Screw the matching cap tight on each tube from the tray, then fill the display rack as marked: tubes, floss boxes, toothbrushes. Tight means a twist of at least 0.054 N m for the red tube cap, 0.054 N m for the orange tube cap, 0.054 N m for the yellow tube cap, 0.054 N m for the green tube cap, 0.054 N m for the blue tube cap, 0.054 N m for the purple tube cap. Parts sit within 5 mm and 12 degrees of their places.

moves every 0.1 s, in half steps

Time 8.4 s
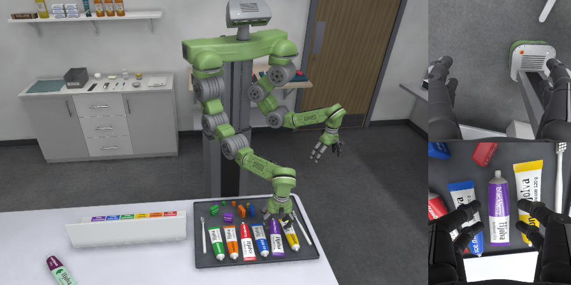C533 R561733459501600508600500497050t518467646i518533647m482533647r482467647e521680519 L642729567500600500409500458126t518574647i518426647m482426647r482574647e583693607

hold
hold
hold
L486510478500530500500t500495500i500505500m500505500r500495500
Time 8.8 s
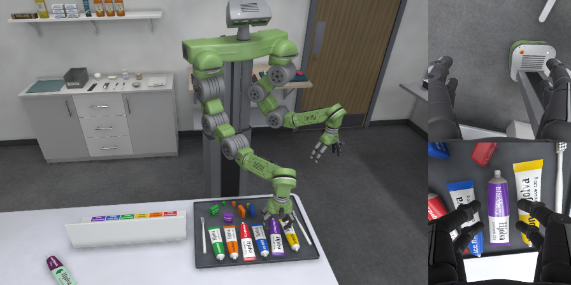C533 R561734459501600508600500497050t518467646i518533647m482533647r482467647e521680519 L642729566500600500408500460126t518574647i518426647m482426647r482574647e583693607

L475520452500564500500t500489500i500511500m500511500r500489500
L478526435500590500500t500488500i500512500m500512500r500488500
L485530427498608501500t500490500i500511500m500511500r500489500
L490528424498616501500t500493500i500511500m500511500r500489500
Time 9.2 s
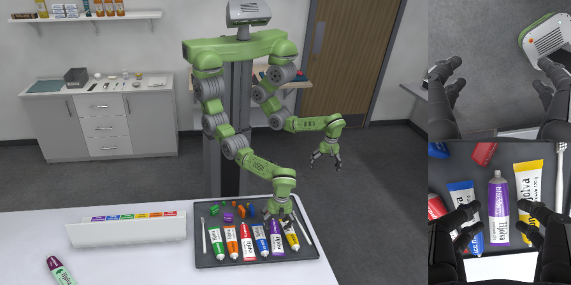C533 R561734459501600508600500497050t518467646i518533647m482533647r482467647e521680519 L638735551499600501405499530104t518560647i518440647m482440647r482560647e586695604

L490524429498616501500t500495500i500511500m500511500r500489500e523494470
Re502498499 L493518434497616499500t500495500i500511500m500511500r500489500e520488469
L492516437497616499500t500494500i500511500m500511500r500489500
L488516441498616501500t500493500i500511500m500511500r500489500
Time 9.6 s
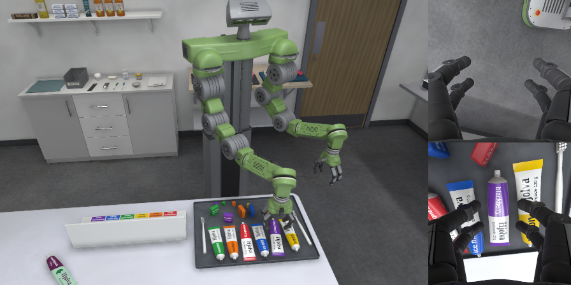C533 R561734459501600508600500497050t518467646i518533647m482533647r482467647e521680519 L637740537500600501461499592084t518553647i518453647m482453647r482547647e590693598

L486512442498616501500t500492500i500511500m500511500r500489500
L482510444498616501500t500491500i500512500m500512500r500488500
L477508447497616499500t500491500i500512500m500512500r500488500
L470504450497616499500t500491500i500512500m500512500r500488500
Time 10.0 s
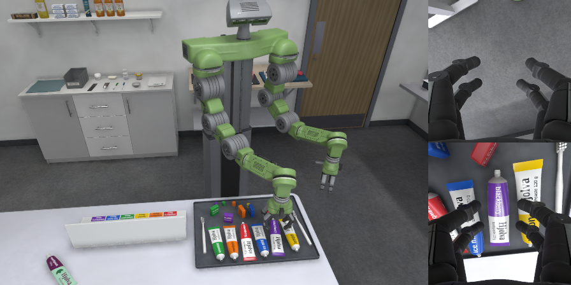C533 R561734458501600508600500497050t518467646i518533647m482533647r482467647e521680519 L632742525500600501544499590060t518543647i518467647m482467647r482533647e593691591

L466498455498616501500t500491500i500512500m500512500r500488500
L459496460498616501500t500488500i500511500m500511500r500489500
L454494467498616501500t500488500i500506500m500506500r500494500
L451490474500616500500t500487500i500504500m500504500r500496500
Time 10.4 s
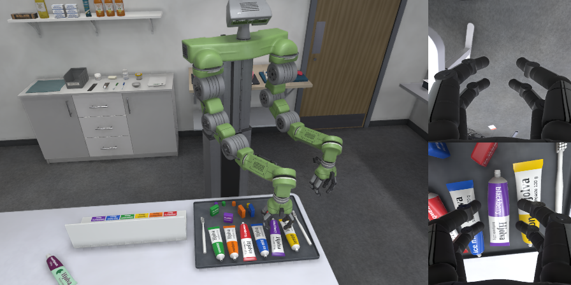C533 R561734459501600508600500497050t518467646i518533647m482533647r482467647e521680519 L624742516500600500597500524035t518529647i518478647m482478647r482522647e592688586

L449486479500616500500t500497499i500505499m500505499r500495499
L447486484500616500500t500493498i500513496m500513496r500487496
L444484488498616501500t500496500i500501500m500501500r500499500
L444482491498616501500t500492499i500507498m500507498r500493498
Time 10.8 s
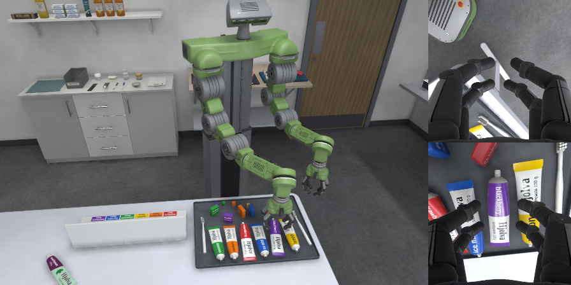C533 R561734458501600508600500497050t518467646i518533647m482533647r482467647e521680519 L612739512500600500581500442021t518521646i518485645m482485645r482515645e589684586

L442482496500616500500t500501501i500494502m500494502r500506502e487494500
L441480499500616500500t500500501e487500500
L439478500501618502500e487502502
L437478501501618502500t500499500e487500500
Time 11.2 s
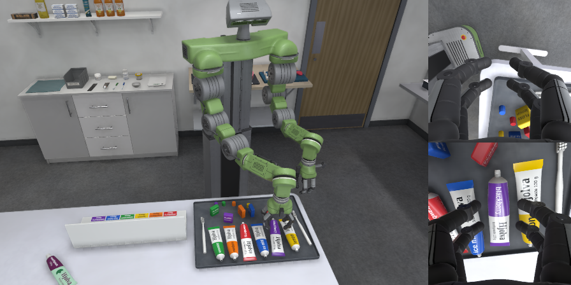C533 R561734459501600508600500497050t518467646i518533647m482533647r482467647e521680519 L599735512500600500508500400024t518521647i518480647m482480647r482520647e586683587

L437478503500616500500e487502502
L435476504500618500500e487500502
L430476504501616502500e487496500
L423474504501618502500e485494497
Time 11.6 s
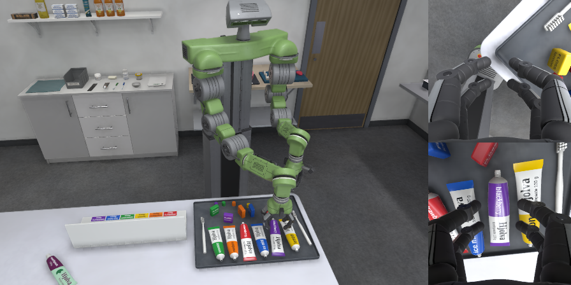C533 R561734459501600508600500497050t518467646i518533647m482533647r482467647e521681519 L585730512501600500429500429024t518520647i518480647m482480647r482520647e583683588

L420474503500614500500e485494492
L420478494500604500500e483492484
L428482487501588502500e483494475
L457488491501552502500e490498480
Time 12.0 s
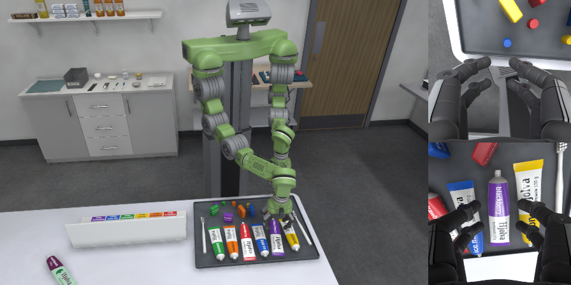C533 R561734459501600508600499497050t518467646i518533647m482533647r482467647e521680519 L569725510501600500400501492024t518520647i518480647m482480647r482520647e579681585

L485494497499518503500
hold
L502500504
R499502503 L502500504500500500500
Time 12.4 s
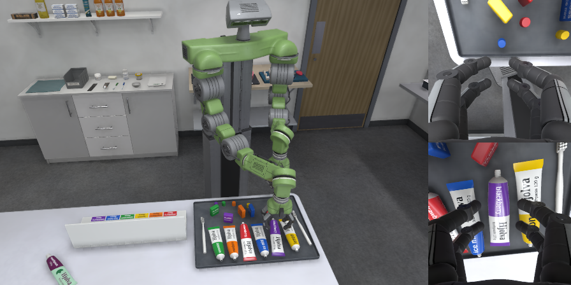C533 R561734458501600508600499497050t518467646i518533647m482533647r482467647e521681519 L568725510500600500400500496024t518520647i518480647m482480647r482520647e579681584

R497520504
R494540505499500503500
R496544506
R499534503
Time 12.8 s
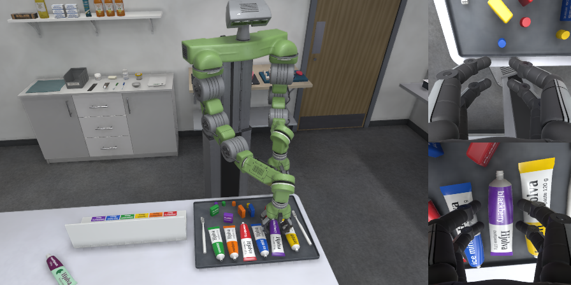C533 R560741459500600508600501497050t518467646i518533647m482533647r482467647e521684520 L568725510500600500400500496024t518520647i518480647m482480647r482520647e579681584

R501522502
R499516503t500503500i500497500m500497500r500503500
Rt500508500i500495500m500495500r500505500
R499504503t500510500i500495500m500495500r500505500
